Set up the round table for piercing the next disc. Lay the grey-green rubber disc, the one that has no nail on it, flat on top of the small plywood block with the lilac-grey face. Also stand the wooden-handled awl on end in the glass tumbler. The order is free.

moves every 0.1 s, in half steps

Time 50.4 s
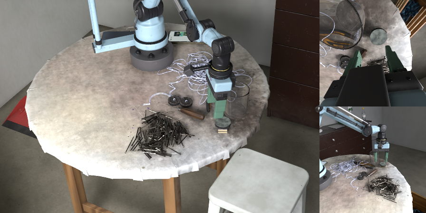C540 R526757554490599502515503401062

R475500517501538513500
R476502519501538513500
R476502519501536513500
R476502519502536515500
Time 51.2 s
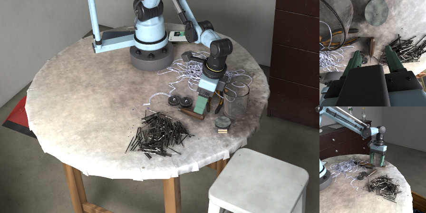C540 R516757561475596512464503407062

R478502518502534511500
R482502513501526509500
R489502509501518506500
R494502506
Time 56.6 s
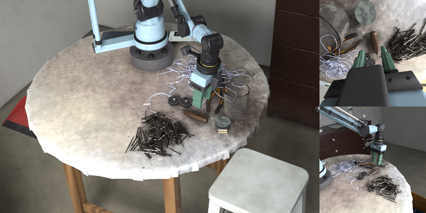C540 R516756561485598512441500419040

R485528497510502517500
R493514500
hold
hold
hold
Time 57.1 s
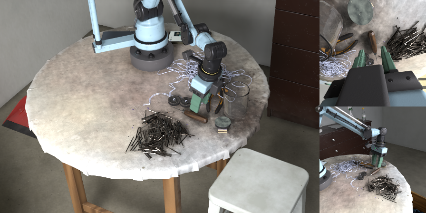C540 R515758561479597515440500420040

R499514498
R499532498
R499548498
R502556499
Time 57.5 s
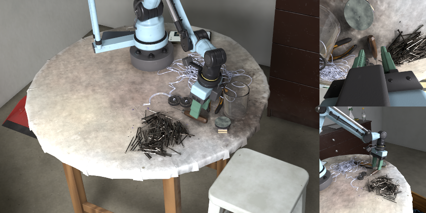C540 R515765560479597515440500420040

R500548500
R500534500
R500516500
hold
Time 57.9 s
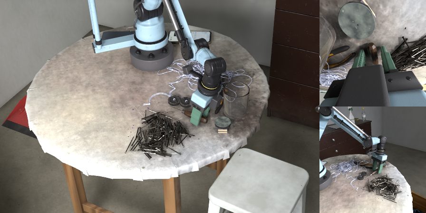C540 R515771560479597515440500420040

hold
hold
R500500500500502500460
hold
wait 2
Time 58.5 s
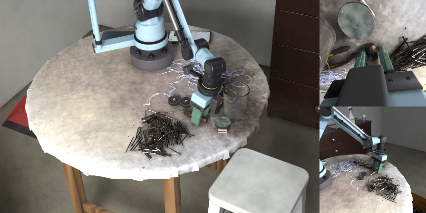C540 R515771560479597515440500420026

hold
hold
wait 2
R501484497499500498500
R501464497493502495500
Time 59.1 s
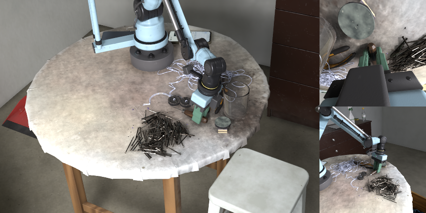C540 R515770560480597515440500420020

R501442495485508490500
R502428492476512486500
R505420488471514482500
R512420488468516482500
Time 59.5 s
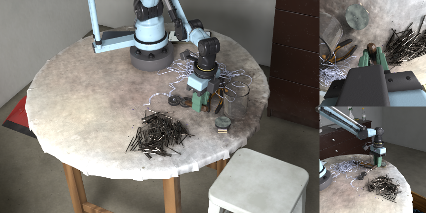C540 R515757559489599502434494425020

R519426489467516480500
R524432490467516480500
R527438491467514480500
R531444493467514480500
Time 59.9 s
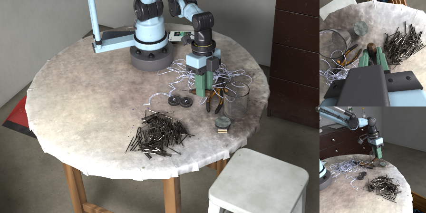C540 R520743557501598480425487435020

R532448495467516480500
R532450495467516480500
R530452499467516480500
R529454502469516479500
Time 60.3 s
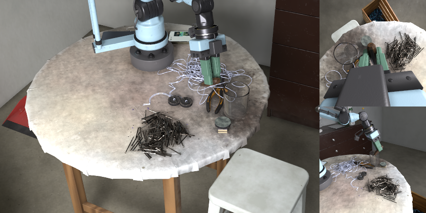C540 R525734556509591460418485446020

R528454504469516479500
R528456504467514480500
R530460508467514480500
R528466509467516480500
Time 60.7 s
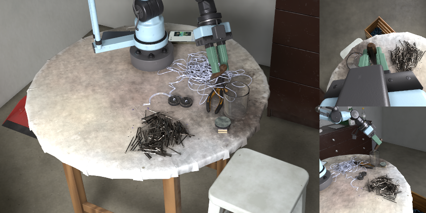C540 R532724557516576437409486460020

R529472511467516480500
R530478512467516480500
R531484514468516482500
R530490515470516480500
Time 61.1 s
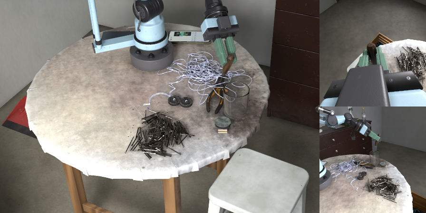C540 R537719559517560422405490471020

R528496516470514480500
R527500514471514482500
R523504512478512485500
R518506508485508490500
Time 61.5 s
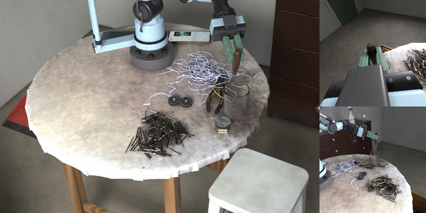C540 R543719561515540410402497483020

R510504506
hold
R500500500499500498500
hold
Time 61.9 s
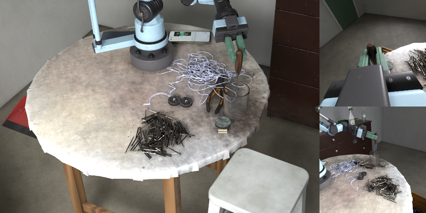C540 R544719562514535407401500485020

hold
hold
R502518499
R502538496
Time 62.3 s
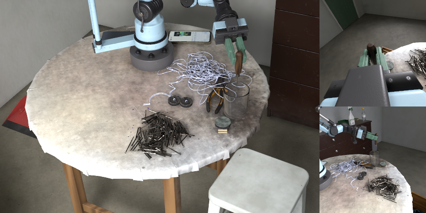C540 R545722562514535407401500485020

R502562492
R501580490
R501584490
R502574492
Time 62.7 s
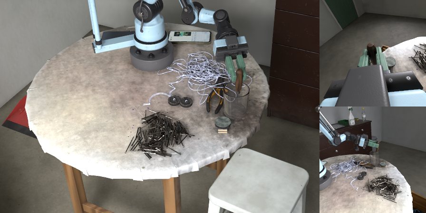C540 R545735560514534407401500485020

R501552495
R501532497
R499514498
hold
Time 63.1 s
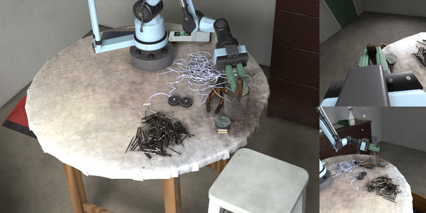C540 R545742560514535407401500485020

hold
R500500500500500500525
hold
hold
hold
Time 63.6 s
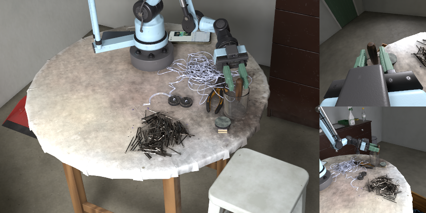C540 R545742560514535407401500485041

hold
hold
R499500503
R498496513
R496486528
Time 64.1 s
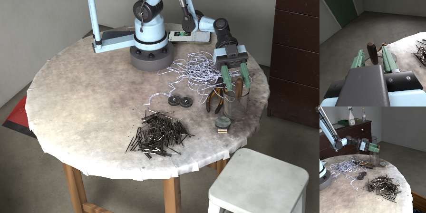C540 R545742560514535407401500485045

R493468543
R492448553
R492430546
R493424532
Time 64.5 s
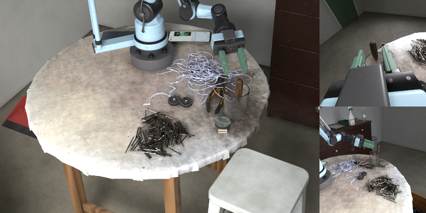C540 R544733570514535407401500485045

R497434518
R499454510
R499474503
hold
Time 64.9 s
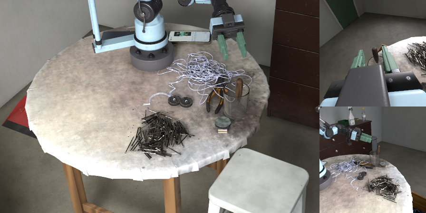C540 R543723572514535407401500485045

hold
hold
hold
hold
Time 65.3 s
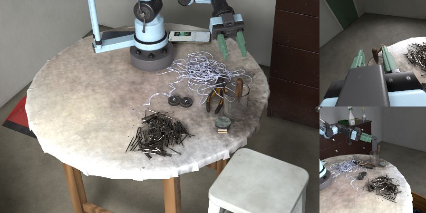C540 R543723572514535407401500485045

hold
hold
hold
hold
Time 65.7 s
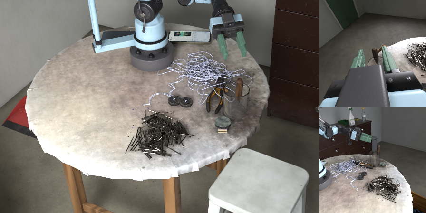C540 R543723572514535407401500485045

done
